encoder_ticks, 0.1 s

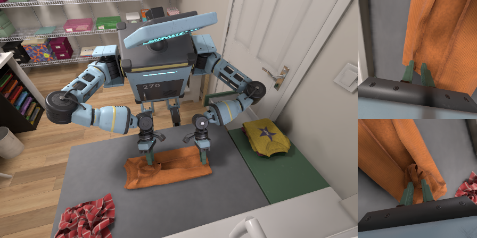R joints 126 29 -121 124 -131 70 39, 468 -115 815, 47 0 -88, 82 -35 44, 21. L joints 102 39 -101 119 33 -75 1, 511 144 789, 57 -2 -82, -82 1 -57, 19. Torso joints 386. Base. Camera 900 -72 1553, -67 15 -73, 22 98 0
3477,2376,668,3464,554,2842,2496,21,3214,2497,894,3406,2419,1191,2064,19,386,0,0,2048

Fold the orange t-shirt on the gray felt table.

3490,2380,674,3479,582,2843,2492,24,3221,2503,901,3428,2442,1176,2063,19,387,0,0,2048
